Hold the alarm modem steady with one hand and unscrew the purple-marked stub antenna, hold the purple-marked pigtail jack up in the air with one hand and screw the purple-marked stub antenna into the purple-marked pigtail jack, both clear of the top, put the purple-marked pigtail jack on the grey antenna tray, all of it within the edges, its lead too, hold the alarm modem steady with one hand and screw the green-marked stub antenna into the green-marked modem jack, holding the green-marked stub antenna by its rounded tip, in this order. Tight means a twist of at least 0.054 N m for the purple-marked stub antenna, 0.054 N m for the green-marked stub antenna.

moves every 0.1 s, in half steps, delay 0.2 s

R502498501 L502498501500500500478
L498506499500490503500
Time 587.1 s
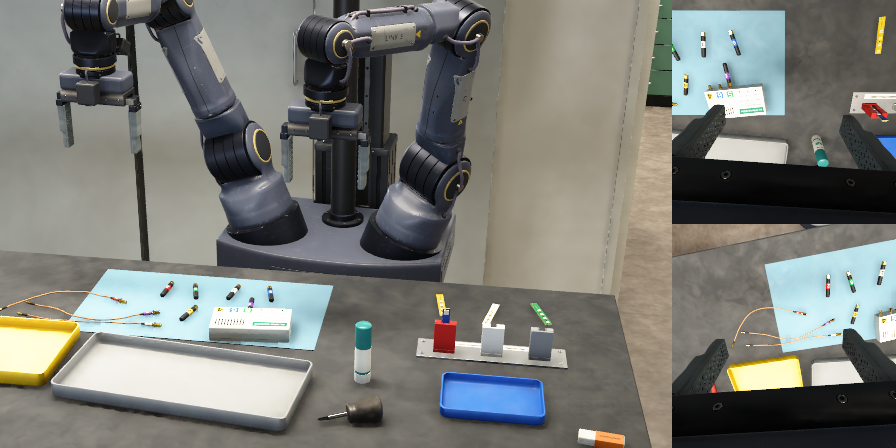C523 R407643663500600500597500477110e425595739 L500648638500600500597500477110e557594692

L494518495500476507500
L484540488504450515500
L473560480508424523500
L466576472514404528500
L463578469518398529500
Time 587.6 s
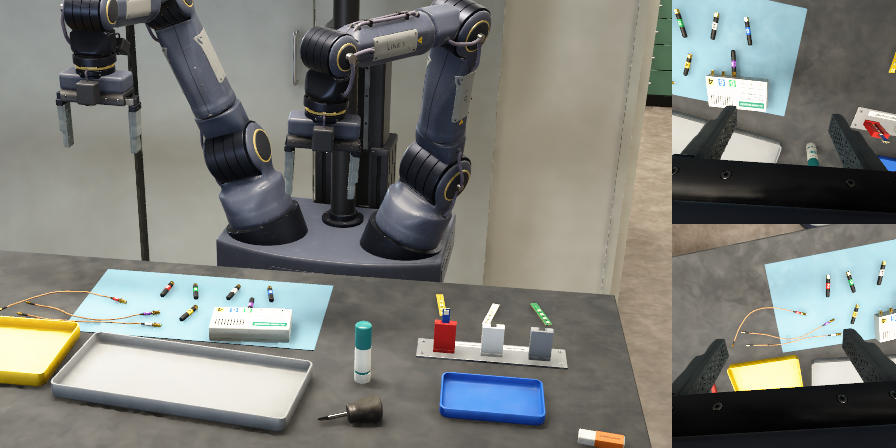C523 R407643663500600500597500477110e425595739 L497656635490599501599510512088e557595691

L463580469524396531500
L461582468532396531500
L463586469536402529500
L466592472537408528500
L472586477533426522500
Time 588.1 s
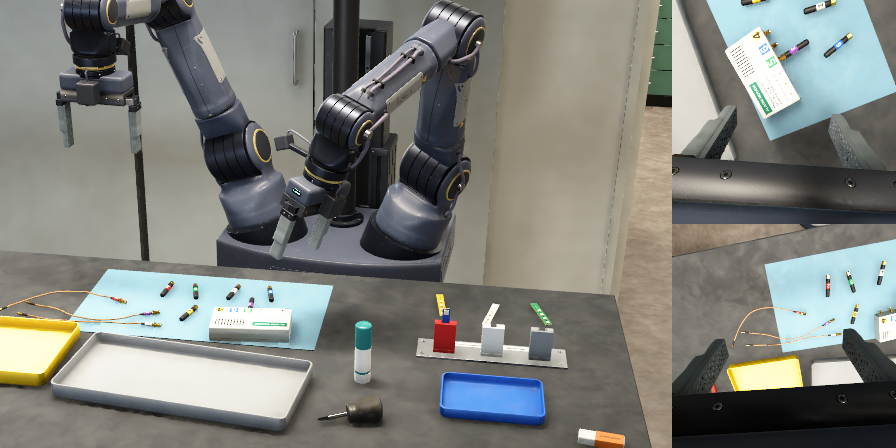C523 R407643663500600500597500477110e425595739 L486678626462593503545515588088e553598684

L482568484525450516500
L492540494513474510500
L498516499
hold
hold
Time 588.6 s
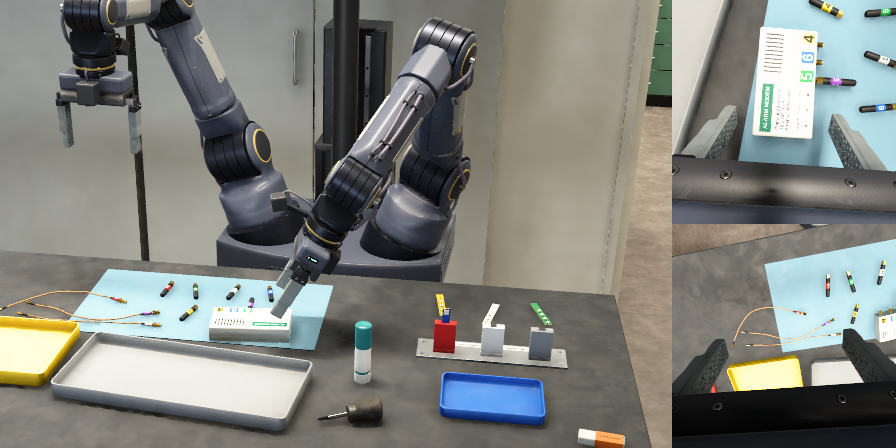C523 R407643663500600500597500477110e425595739 L482693622450587502504500600088e550602676

L500498503500500500500
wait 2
L502504501
L502514501
L502528501
L500536503
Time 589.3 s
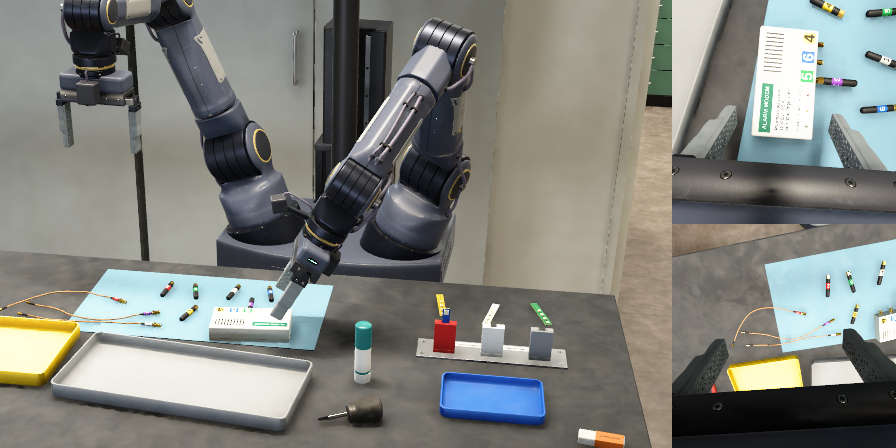C523 R407643663500600500597500477110e425595739 L482695623450587502504500600088e550603676

L500540503
L500540503
L502530501
L502516501499498502500
hold
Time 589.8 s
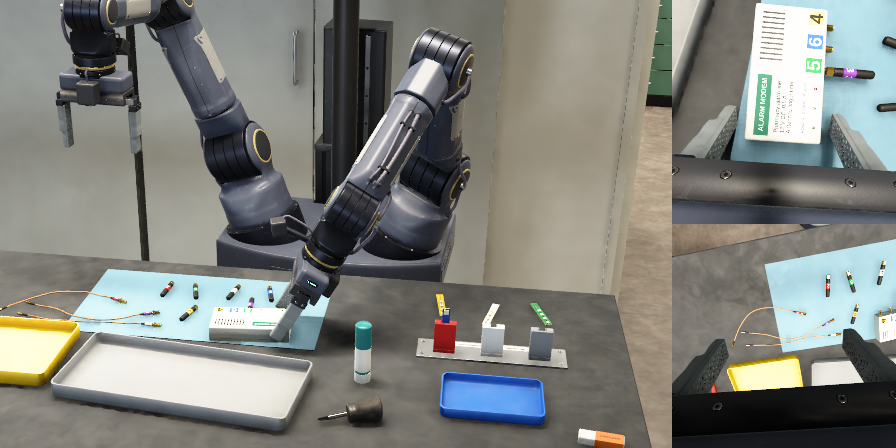C523 R407643663500600500597500477110e425595739 L482705623450587502505500600088e549606671

hold
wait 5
L503498502500500500460
L502498504500500500460
L500498503500500500460
hold
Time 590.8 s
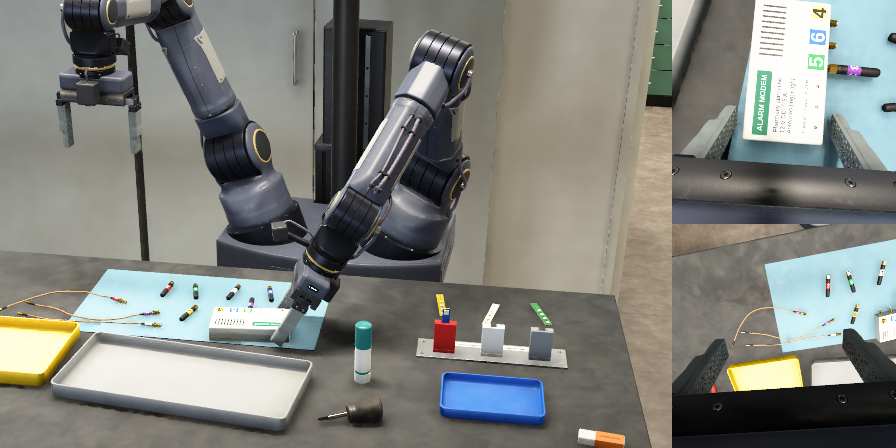C523 R407643663500600500597500477110e425595739 L482705623450586502504500600088e549606671

hold
L502498501500500500460
L502500501500500500460
L502500501500500500490
L502498501500500500490
L502500501500500500490
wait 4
R515498494498514496460
R530498483496532489460
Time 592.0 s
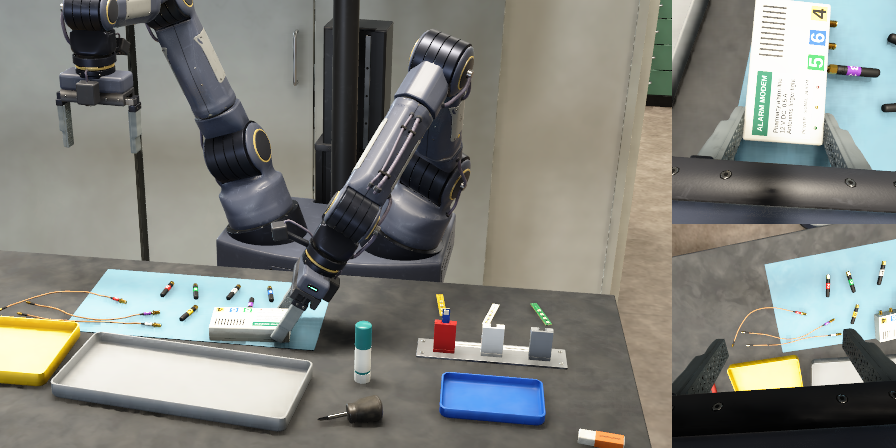C523 R407643663500600500597500477110e425595739 L482705623450586502504500600070e549606671

R554496465494556481460
R574496448496578472500 L502496501
R587494441501590466460 L502480501
R593494437505598461460 L502458501
R593492437509598459460 L503426502502498501500
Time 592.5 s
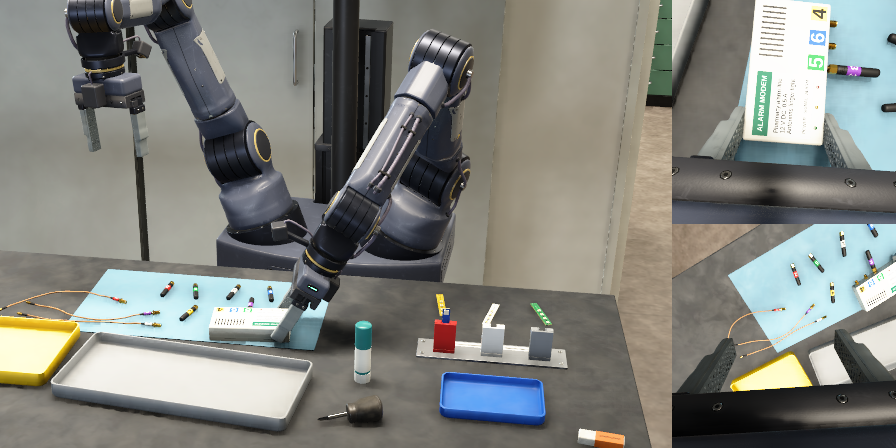C523 R419643654515599494575484435080e425596734 L482705623450587502504500600070e549606672

R591492439514596455464 L507406500503490502500
R594490435520594450500 L516408495510476507500
R593490437526590449500 L528430493514460511500
R591492436530588447500 L536442489522448514500
R593490437535584444500 L540446487525440516500
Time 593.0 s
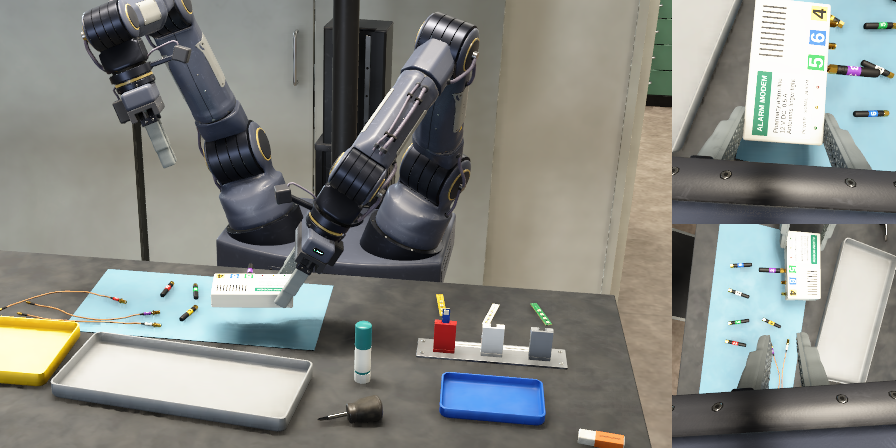C523 R443641637543588481490484402022e426597725 L484686622448585500491495599070e554599682

R590490437541578443500 L541448489527440518500
R591492436545576441500 L542446487529440522500
R589498442543564447500 L542448487530440523500
R580506450537550455500 L542448487530442523500
R565516461523532470500 L541448489531446526500
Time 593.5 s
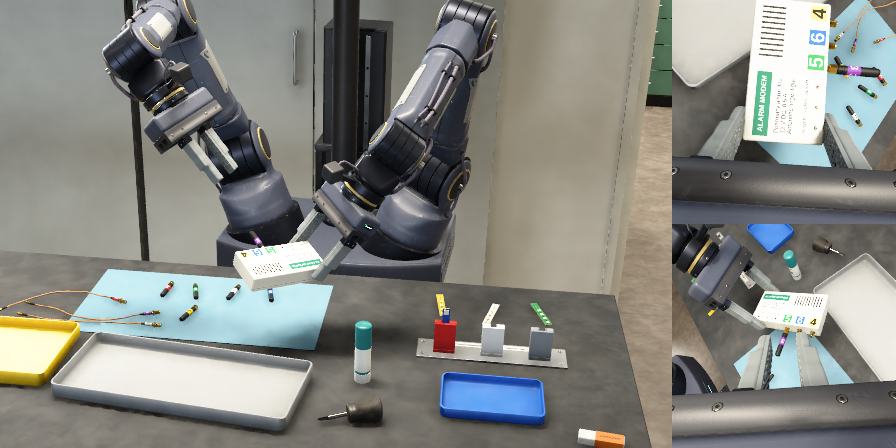C523 R467639620565570470432537437022e430599715 L495672618438577488445467577070e563595692

R546522475511516486500 L537454491529450524500
R531520486 L529464492523462520500
R518512493 L515476496513478512500
L508488499506490505500
hold
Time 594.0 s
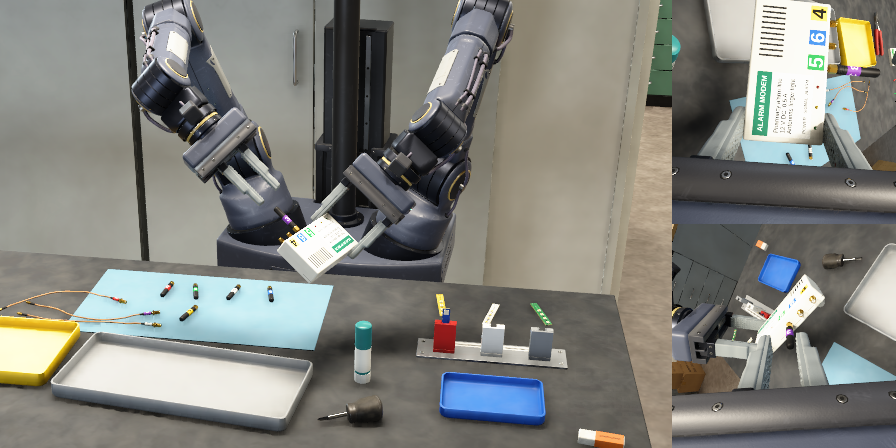C523 R481643611571562467430558458022e433601709 L504661615431568478429440537070e569593698

hold
L499498502499500502500
R500500503
L500498503
hold
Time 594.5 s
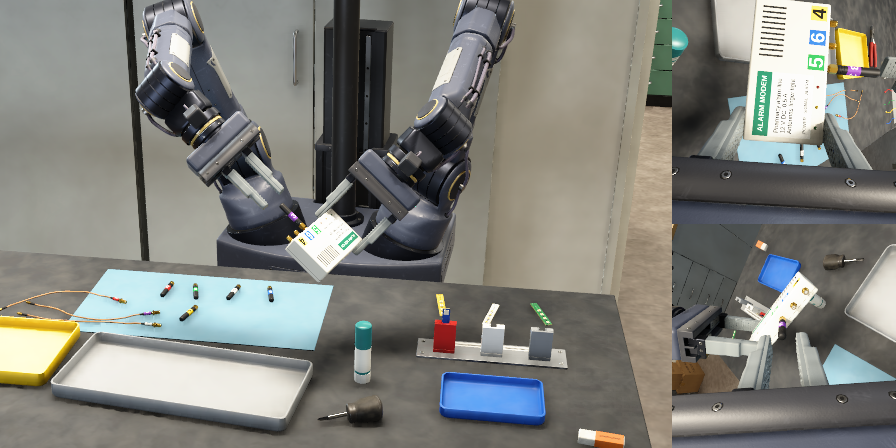C523 R481644611571562466430558458022e433601709 L505660615430568477429438533070e569593698

hold
R499496504
hold
L499496504
hold
hold
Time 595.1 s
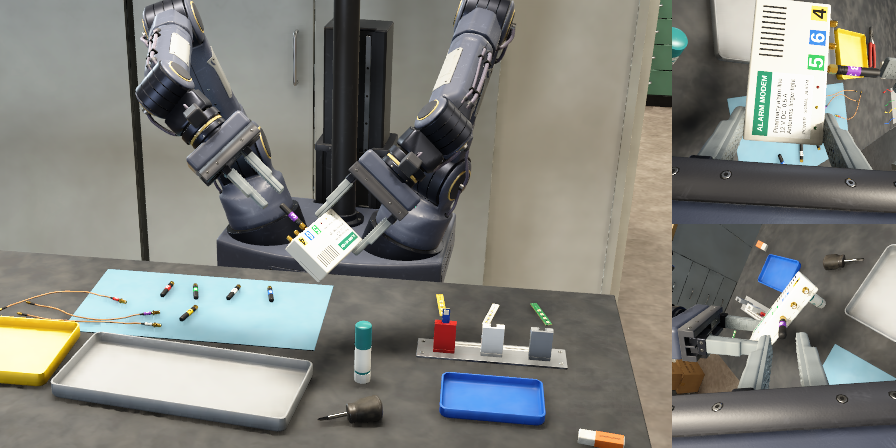C523 R481644612571562466430558458022e433601709 L505660615430568477429438533070e569593699

hold
R504502501
R510506500
R518512496
R523516492
R527520490
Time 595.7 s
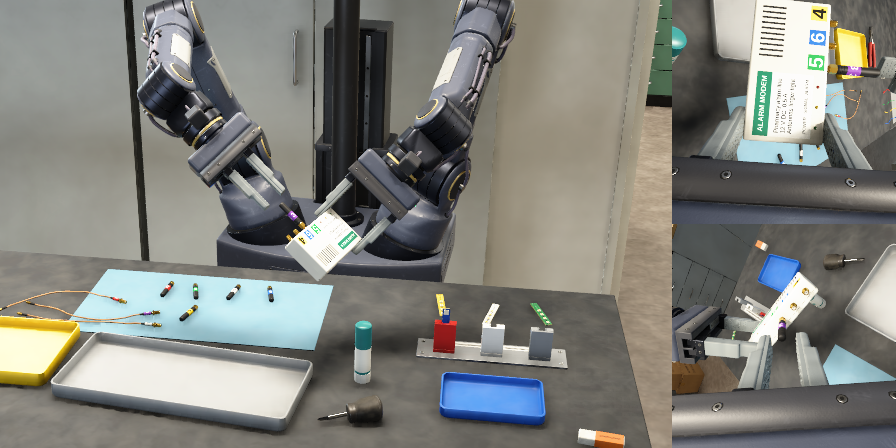C523 R483645611571562466430558458022e433601708 L505660615430568477429438533070e569593699

R527520490
R520514493
R512508497
L499498502
hold
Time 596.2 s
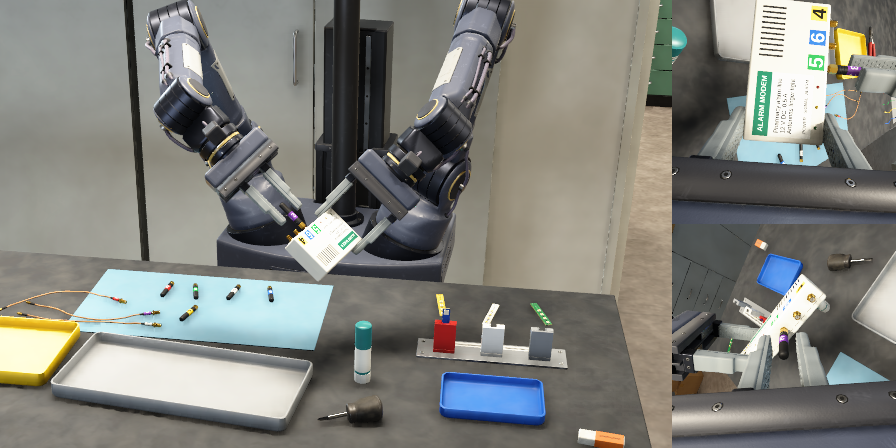C523 R489650608571562467430558458022e435602705 L505660615430568477429438533070e569593699

R500498503
hold
R500498503498500499478
hold
R499498502500500500500
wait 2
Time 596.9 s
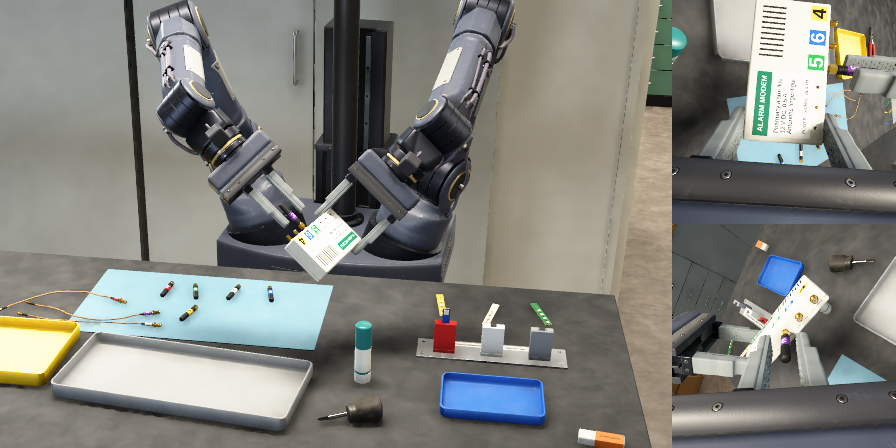C523 R489650608571561466430558458022e435602705 L504660615430568477429438533070e569593699

hold
R500498503493494502500
R500500503465470516500
R499500504433442532500
R499500504415426539500
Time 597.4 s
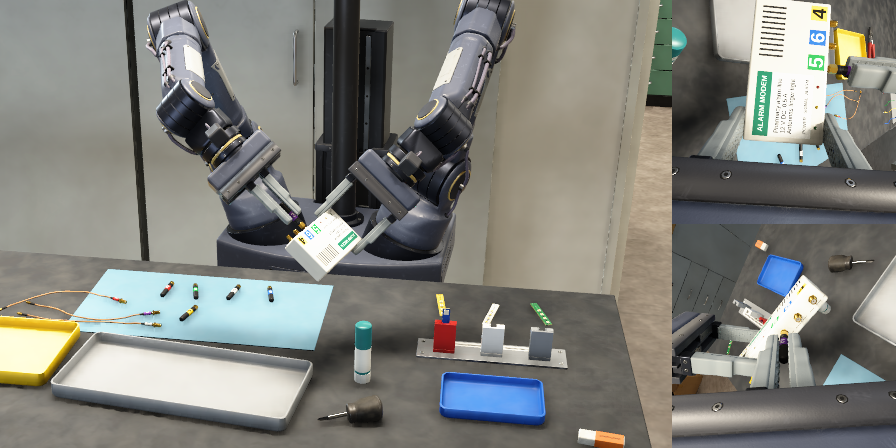C523 R489650608571561466431554453008e435602705 L504660615430568477429438534070e569593699

R500500503414424541500
R500500503414426541500
R500498503414426541500e472516494
R499498502411424541500
R499498502414424541500
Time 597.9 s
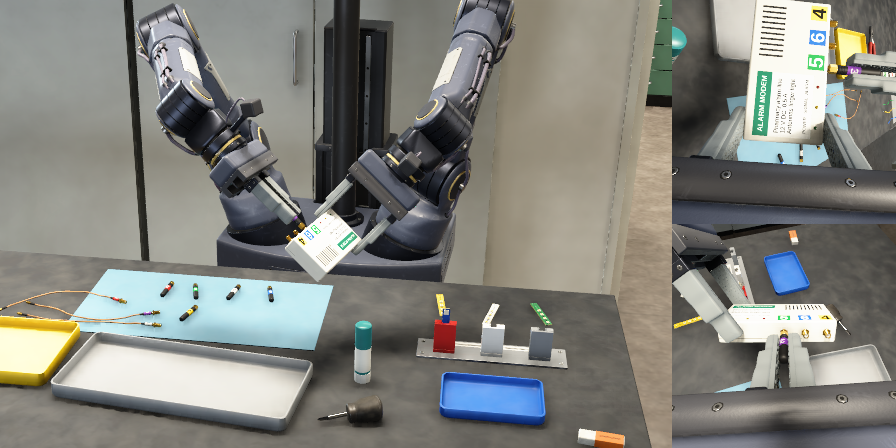C523 R489650608571562466476476406008e429605704 L504660615430568477429438534070e569593699

R499500502414426541500
R499500502411424541500
R499498502414426541500
R500498500411426541500
R502498501413426539500
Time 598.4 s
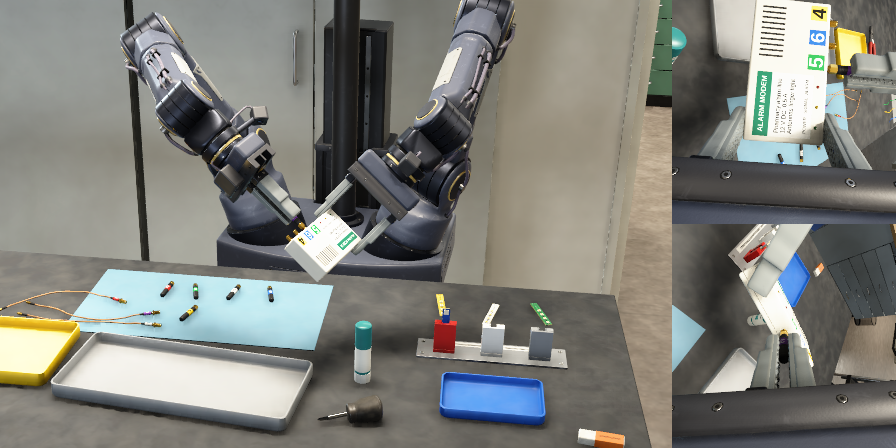C523 R489650608571562467549422462008e422609702 L504660615430568477429438534070e569593699

R500498503414426541500
R499496502411426541500
R502496501411424541500
R502498501414426541500
R500498503411424541500
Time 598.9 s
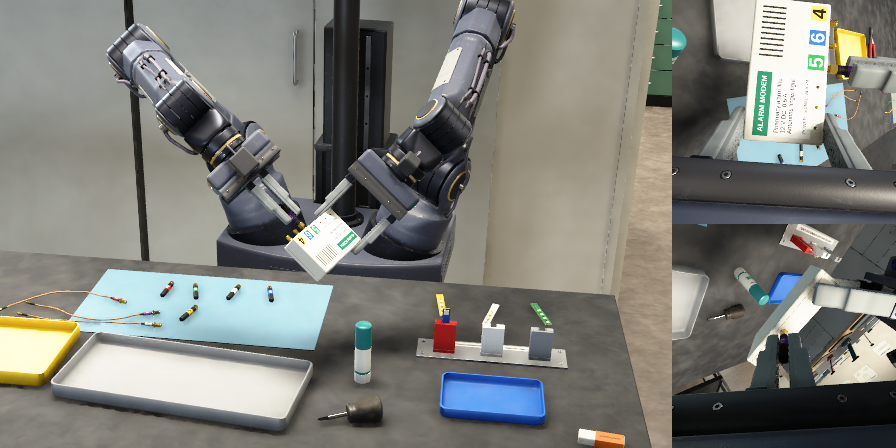C523 R489650608571562466567456560008e417614700 L504660615430568477429438534070e569593699

R500498503413424539500
R500498503413424539500e475534484 L500498503
R500498503413424539500
R500498503413426539500
R500498503413426539500
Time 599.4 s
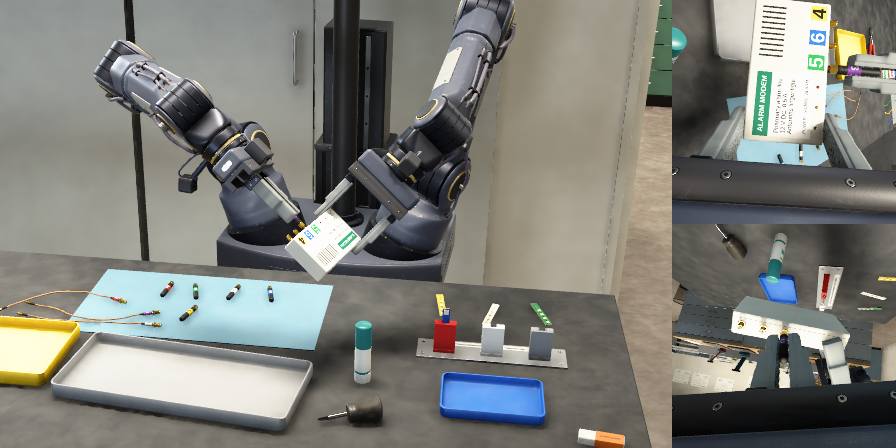C523 R489650608571562467508540591008e411622697 L504660615430568477429438533070e569593699

R500498503413426539500
R500498503413424539500
R500498503414426541500
R500498503411424541500
R500498503419430537500
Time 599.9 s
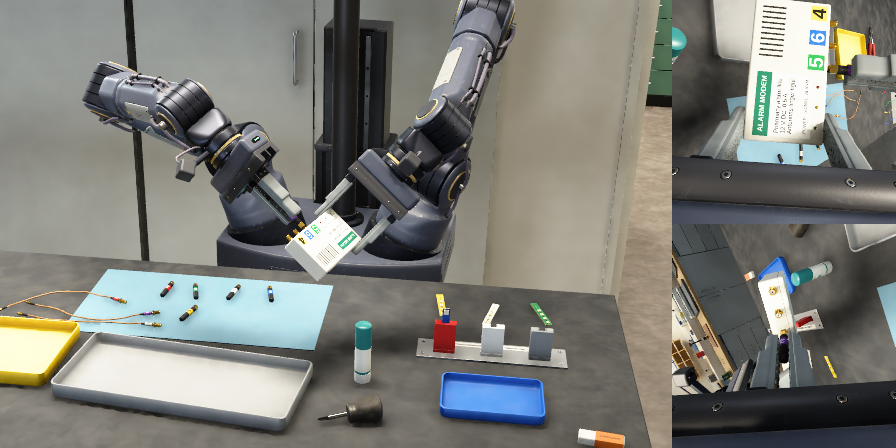C523 R489650608571562466441578518008e407630693 L504660615430568477429438534070e569593699

R500500503450456523500
R500498503481484508500
hold
hold
R500498503500500500510
